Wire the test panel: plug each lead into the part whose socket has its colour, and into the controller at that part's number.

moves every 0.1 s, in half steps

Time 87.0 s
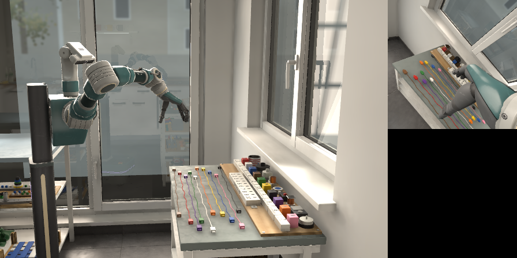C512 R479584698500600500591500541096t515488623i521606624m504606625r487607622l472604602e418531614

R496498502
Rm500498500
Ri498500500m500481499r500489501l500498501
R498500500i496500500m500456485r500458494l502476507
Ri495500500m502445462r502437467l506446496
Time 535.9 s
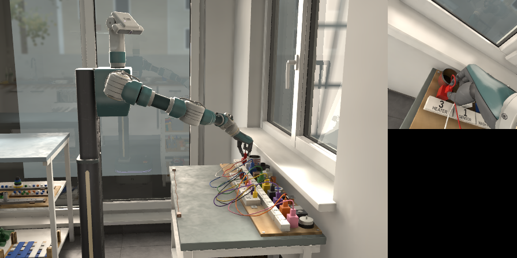C512 R572644758505599514600496497003t511534624i516559625m507545563r490543556l478542551e500575686

R494516504500498502500
hold
hold
R494518502500508500500
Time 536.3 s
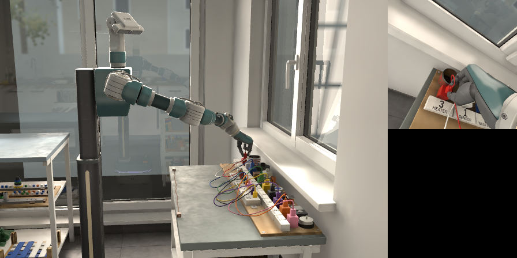C512 R572644758504599514600496497003t511534624i516559625m507545563r490543556l478542551e500575686

R492520502500516500500t508534484i507467483
R492520504500508502500t508535483i507466482
R494522504500496502500t508536483e498504502
R496526502500492502500t509535483i507465481e498504500
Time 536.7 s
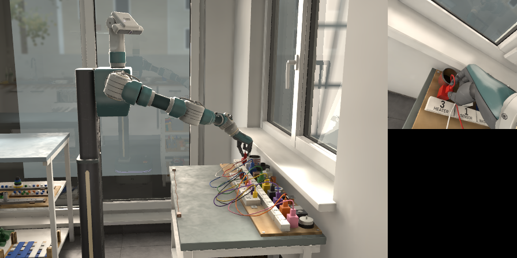C512 R572644759505599514600496494002t510535624i516560625m507545563r490543556l478542551e500575688

R496528502500494502500
R494528504500498502500
R492530504500502502500
hold
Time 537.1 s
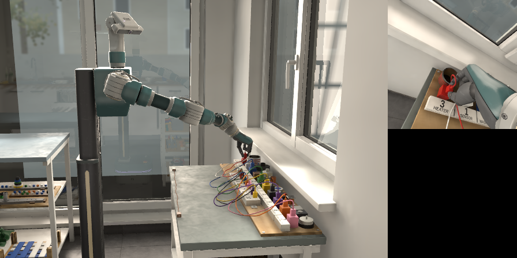C512 R572645758505599514600496495002t510535624i516560625m507545563r490543556l478542551e500575688

R494528504
hold
hold
R496510502t509533485i506468484
R496502502t508530487i505471486
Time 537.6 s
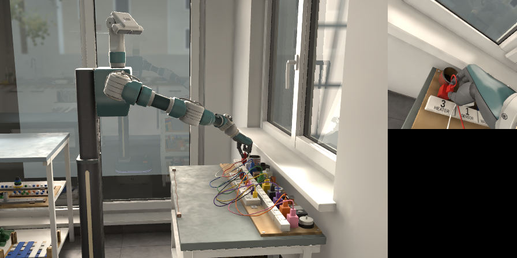C512 R572646758505599514600496494002t510535624i516559625m507545563r490543556l478542551e499576688

R498500502t507522492i503478491m500500502r500499502l500499501
Rt506507498i501493497m499499507r500499504l501498505
Rt504496500i498504500r500497507l500499506
Rt502496500i494508500m500499508r500498508l501498507
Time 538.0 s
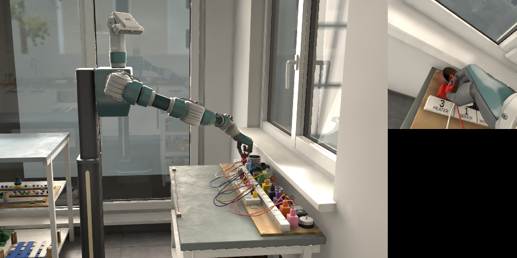C512 R572645758504599514600497494005t513532624i518559625m506544568r490541560l478540555e500575687

Rt503496500i497508501m500500506r500499505
Ri496508501m500499503r500500502
Rt500499500i496508501m500500502r500500501l500500501
R500500498500500500500t499501500i496509501
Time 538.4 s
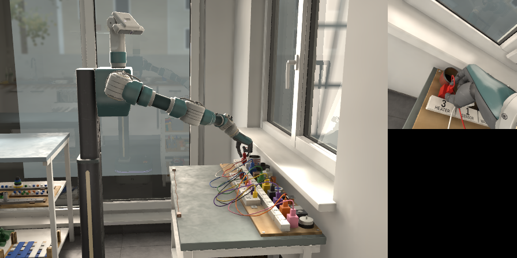C512 R571645759504599514600497495009t516528624i516561624m506543574r490540565l479539559e500575687

R500494500492494498500
R500484502486486499500t500501500i497509502
R500478506482482499500
R498476508482484499500t500504500i499500501
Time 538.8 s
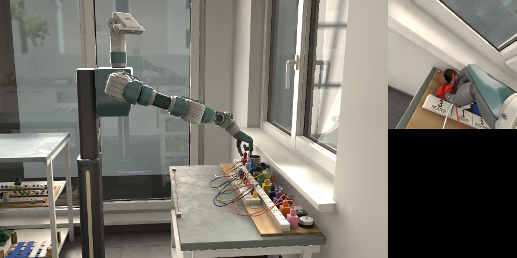C512 R572643759504600505600496503013t515529624i514570626m506543575r490540566l479539560e500573689

R496480506490490499500t500506500i501492499
R496486502i501490499
R498494500t500501500i501494499
Rt500504498i501493498m500500499l500500499
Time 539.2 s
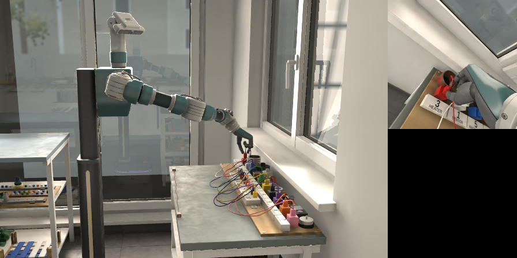C512 R572640759504600501600496508003t515534625i515561626m506543575r490540566l479539560e501571689

Rt500502500i500497500l501500500
R496502502t500503499i500497499
R496506500t501505499i501495499m500500498r500501498l500501498
R496508500i501495498m500500497r500500497l500500498
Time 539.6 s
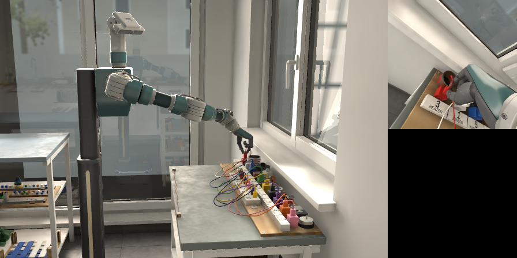C512 R572640760504600501600495508000t515536624i516558625m506543573r490540565l479539559e501571690

R496512498t500505499i501495499m500500497l500500497
R496516498m500500497r500500497l500500498
R494520498498500502500
R494524498m500500498l500501499
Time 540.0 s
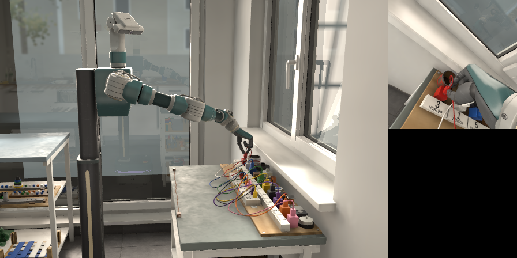C512 R572641759505600501600495508000t515538624i516558625m507543570r490540561l479539556e500572690

R494528496t500505499i501494498r500501499
R492530494
R492530496
Rt500506498i501490497m500500499l500500499
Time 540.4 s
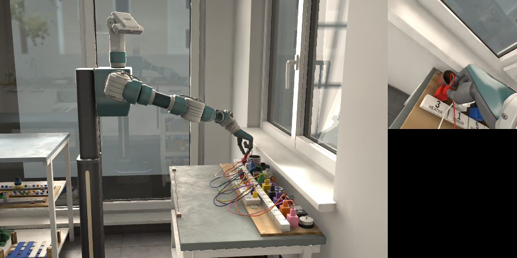C512 R572642759505600501600495508000t515539624i516561625m507543569r490541561l478540555e500572690

Ri502488497m500501498r499501498l500500498
Rt501507497i502487496l500501498
R490522499t501508497i502486496m500500497r500501498
R494512500t501509497i502485496m500500497r500501498l500501498
